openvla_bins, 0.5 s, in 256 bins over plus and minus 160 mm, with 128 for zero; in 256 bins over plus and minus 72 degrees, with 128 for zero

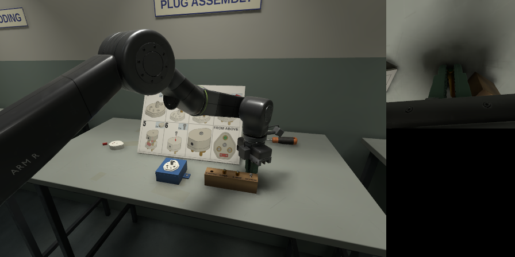R 191 155 659, 3 92 39, 39 35 -85, 11. Base. Camera 417, -3 -92 -39

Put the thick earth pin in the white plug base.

128 105 121 128 130 129 0 128 128 128
